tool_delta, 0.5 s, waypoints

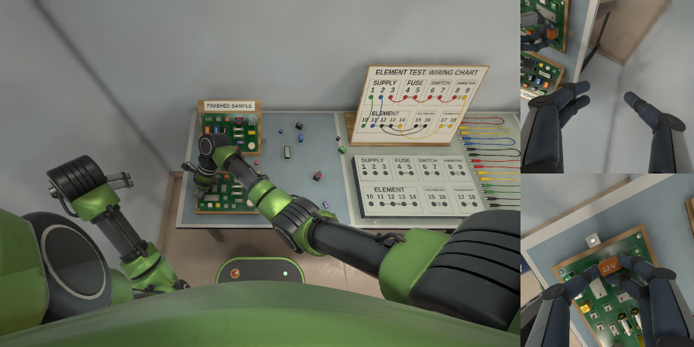R -205 841 335, -21 97 9, 34 -1 94, 11, tips 0 -16 144, 12 21 146, -12 3 142. L -418 653 261, 3 91 42, -93 18 -33, 48, tips 0 33 145, 12 -32 147, -12 -32 147. Base. Head 0 65. Camera 851, 0 91 42, 100 0 0

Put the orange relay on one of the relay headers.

R499501501507493504489t500513495i500478491m500500500 L500499500500500500500t500500500i500500500m500500500 B500500500
